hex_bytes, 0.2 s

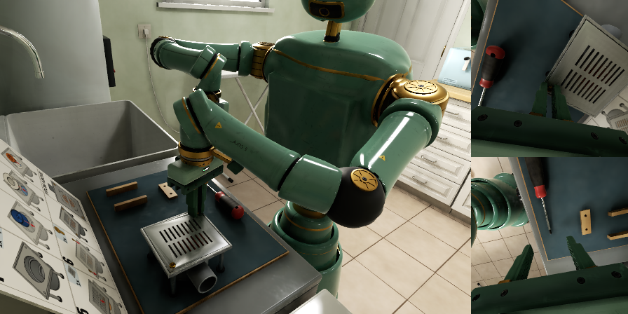R -55 366 715, -1 100 0, -81 -1 -58, 60. L -52 406 499, 0 100 -2, -61 -1 -79, 10. Base. Camera 499, 4 48 87, 100 -8 0

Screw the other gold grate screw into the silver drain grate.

80080080080080080074F7FF80080B800800800D1C800800800
